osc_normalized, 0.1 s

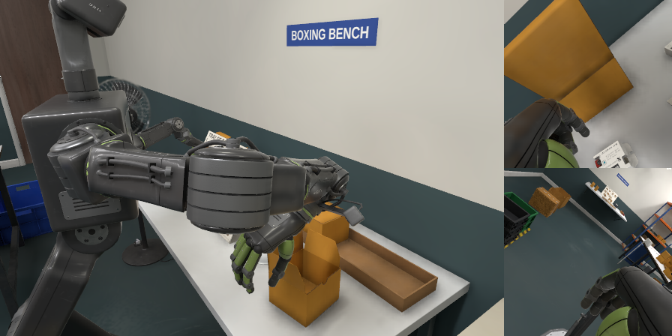R 301 -341 204, -24 -2 -97, -95 -18 24, 35, tips 15 22 124, 21 71 125, 4 72 125, -12 72 121, -28 74 109. L 353 671 78, 0 -1 -100, -98 -21 0, 36, tips 15 -12 124, 15 -81 125, 6 -44 74, -10 -40 66, -22 -39 59. Base. Camera 149 -813 613, 27 89 -36, 95 -30 -3

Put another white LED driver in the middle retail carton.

[0.000, 0.000, 0.000, 0.000, 0.000, 0.000, 0.28, 0.000, 0.000, 0.000, 0.000, 0.000, 0.000, 0.000, 0.000, 0.000, 0.000, 0.000, 0.000, 0.000, 0.000, 0.000, 0.000, 0.002, -0.016, 0.000, 0.000, 0.000, 0.26, 0.000, 0.000, 0.000, 0.000, 0.000, 0.000, 0.000, 0.000, 0.000, 0.000, 0.000, 0.000, 0.000, 0.000, 0.000, 0.000, 0.000, 0.000]
